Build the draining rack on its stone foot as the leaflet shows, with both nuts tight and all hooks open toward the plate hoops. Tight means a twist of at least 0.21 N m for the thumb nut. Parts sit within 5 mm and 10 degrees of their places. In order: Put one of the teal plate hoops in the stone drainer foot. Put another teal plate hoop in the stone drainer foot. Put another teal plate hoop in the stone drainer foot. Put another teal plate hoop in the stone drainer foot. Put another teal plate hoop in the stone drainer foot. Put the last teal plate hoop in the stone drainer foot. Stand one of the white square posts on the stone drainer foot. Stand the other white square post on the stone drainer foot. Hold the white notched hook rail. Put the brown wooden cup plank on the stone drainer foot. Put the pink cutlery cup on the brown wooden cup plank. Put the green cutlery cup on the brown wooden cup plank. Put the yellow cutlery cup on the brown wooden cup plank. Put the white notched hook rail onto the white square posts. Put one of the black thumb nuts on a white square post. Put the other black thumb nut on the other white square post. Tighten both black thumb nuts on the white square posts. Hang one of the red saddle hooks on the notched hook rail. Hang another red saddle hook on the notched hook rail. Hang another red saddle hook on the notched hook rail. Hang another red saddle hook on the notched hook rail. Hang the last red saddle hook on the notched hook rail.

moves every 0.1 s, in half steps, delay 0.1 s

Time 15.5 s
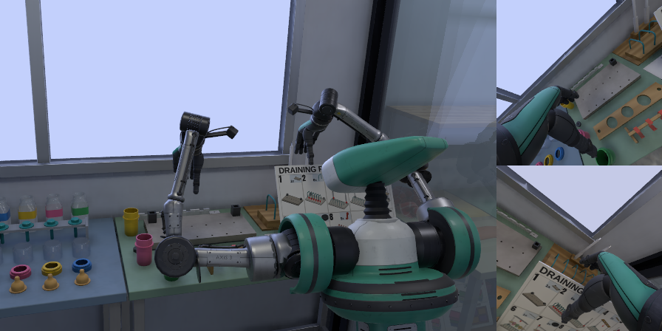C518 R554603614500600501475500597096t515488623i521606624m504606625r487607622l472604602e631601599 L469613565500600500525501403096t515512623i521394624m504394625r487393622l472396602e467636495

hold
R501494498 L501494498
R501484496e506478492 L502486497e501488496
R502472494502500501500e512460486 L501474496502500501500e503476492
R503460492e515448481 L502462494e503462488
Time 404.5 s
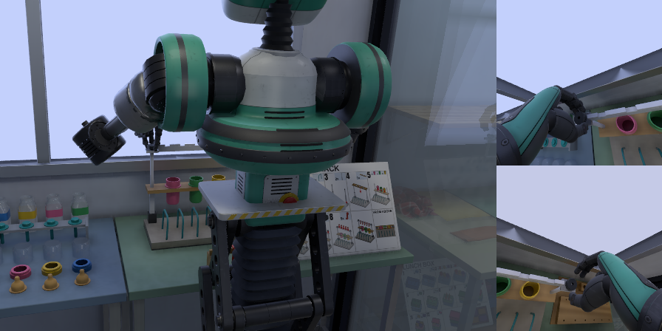C518 R500598646500600501498499600038t514520624i524573626m507573625r491540566l479539560e576570584 L428605621499600501564501423019t515471624i524438625m506434626r490460563l479461557e417576522

Lt502472490r500500497
L500500500498516499500t502474490i498511496r500500497l501499498
L500498500500540500500t502475491i498510497m499517493r500499497l500500498
L498498499500556500500t502476492i498509497m500515494l500500498
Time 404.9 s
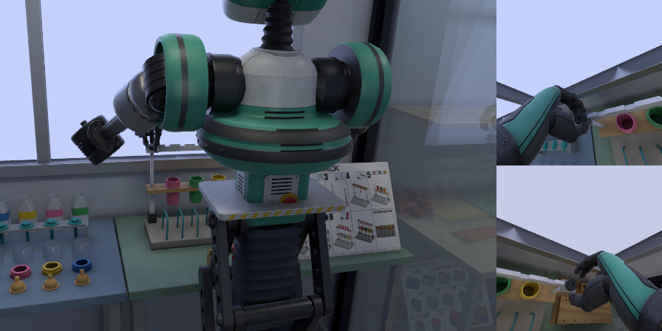C518 R501598646500600501498499600038t514520624i524573626m507573625r491540566l479539560e576570584 L428605621499600500553501415019t515471624i524439625m506436626r490460559l479460554e415575521

L499498498500562500500t501477492m500513494r500499498l500500498e468482473
L500498500501564498500t500479493i498509497m500512495r500499498l500499498
L500498500501564498500
L500498500502548499500t499480493i499508497r499499499
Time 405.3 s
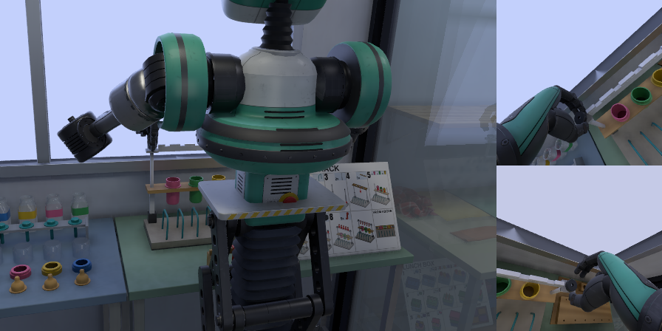C518 R500597646500600501498499600038t514520624i524573626m507573625r491540566l479539560e576570584 L428605621499600499510499400019t517471624i523437625m506436625r490458556l478459551e410572516

Li499510497m500511495r499499499l500499499
L502498501500506500500t497479493
L502498499500502500500t497478492i499513496m500512495r500499500
Lt497478493i499512496m500511495
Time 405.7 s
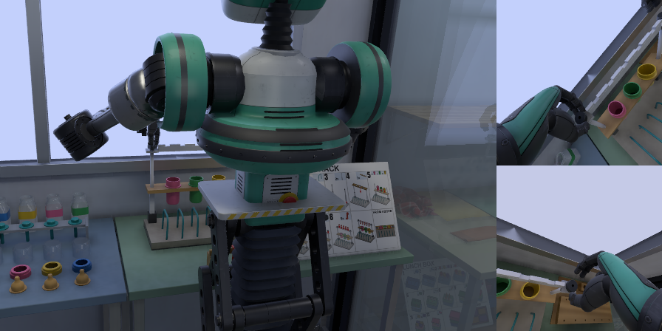C518 R500598646500600501498499600038t514520624i524573626m507573625r491540566l479539560e576570584 L428605621499600500500500400020t518471624i523436625m506437625r490458556l478458551e409571515

Lt498489497i500506498m500505498
L502498501498500499500t500501500i500499500m499500500r500501500
L502498501498498499500m500499500
L500498500500498500500t500501500i500498500m500498500
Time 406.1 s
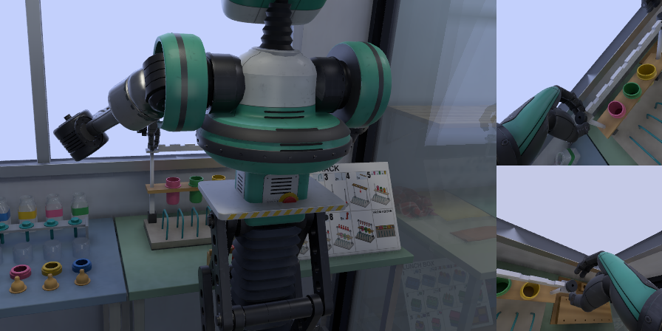C518 R500597646500600501498499600038t514520624i524573626m507573625r491540566l479539560e576570584 L428605621499600500501500400023t518473624i523435625m506435626r490458556l478458551e409571516

L500500500500476500500t500502500i500497500m500498500
L501500498500440500500t500503500i500496500m500497500
L501500498500416500500t499505500i500494500m500494500r500502502l500500503
L500500500500408500500t498504500r500501506l500501504
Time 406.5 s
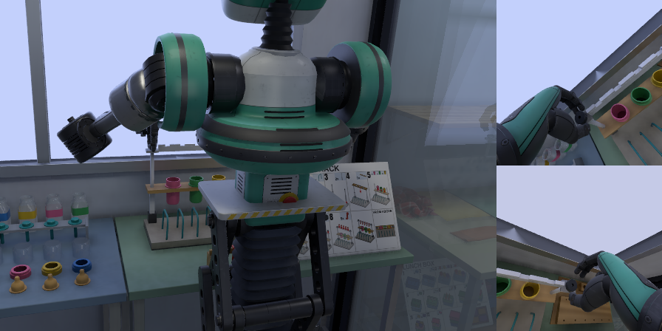C518 R500597646500600501498499600038t514520624i524573626m507573625r491540566l479539560e576570584 L428605621500600500537500407030t518476624i523431625m506431626r490459556l478458551e412574518

L502500501499430502500t498502500r500501505l501502506
L502500501499466502500t498498500i500501500m500502499r500500508l501503507
Lt499494500i500507500m500506499r500500505l501502505
Li500511500m500511500
